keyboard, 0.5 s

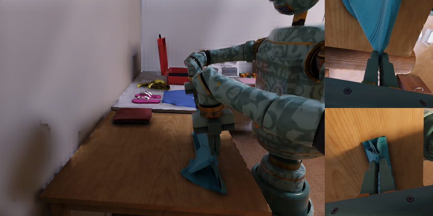R 182 329 909, 18 98 -1, 98 -18 -5, 5. L 164 328 517, 18 98 -1, 98 -18 -5, 5. Base. Camera 485, 1 35 94, 100 -2 0

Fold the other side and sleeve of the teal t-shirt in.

R> d30 r18 s2 l1 z2 L> d30 r19 s1 l1
